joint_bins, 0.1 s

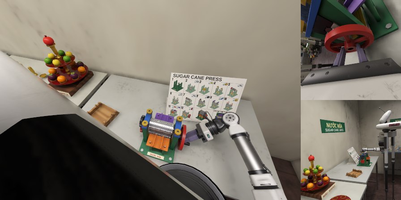R joints 73 64 -96 110 122 -98 -46, 539 32 91, -60 61 -53, 77 24 -59, 33. Torso joints 681. Base. Head 34 49. Camera 235 44 670, 54 37 -75, 57 -82 0

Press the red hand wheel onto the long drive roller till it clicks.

127 128 127 129 128 130 129 0 128 128 128 128 128 128
